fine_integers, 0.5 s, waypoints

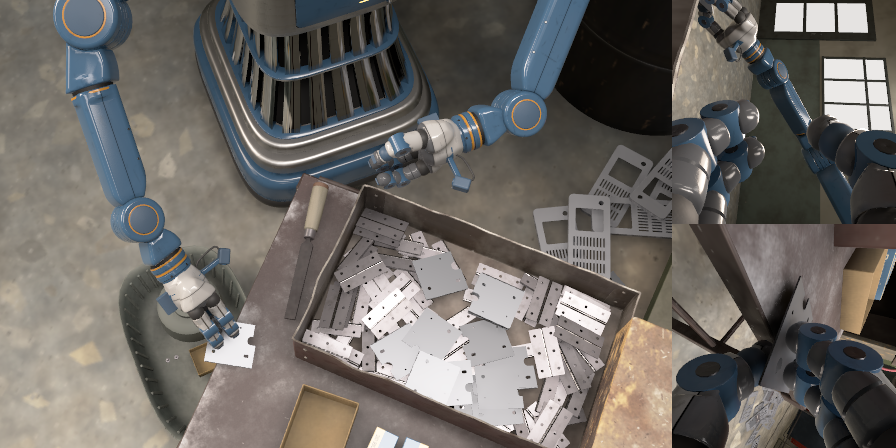R 633 -397 18, 79 27 -55, 53 18 83, 0, tips 0 -13 115, 15 10 119, -15 10 118. L 535 -77 197, -1 -100 -7, 6 -7 100, 30, tips 0 27 116, 15 -25 117, -15 -25 117. Camera 1094 -385 1409, -37 15 -92, 37 93 0
63270,-39732,1839,13800,19313,10376,40,0,-1284,11516,1512,1024,11934,-1512,1009,11785,53522,-7664,19728,16370,456,-570,2960,0,2696,11580,1522,-2523,11733,-1519,-2523,11733

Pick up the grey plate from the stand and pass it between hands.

61341,-35766,10432,11170,19971,13680,0,0,-775,11195,1512,423,11634,-1512,509,11585,53524,-7665,19731,16372,456,-568,2978,0,2722,11589,1522,-2533,11687,-1519,-2533,11687
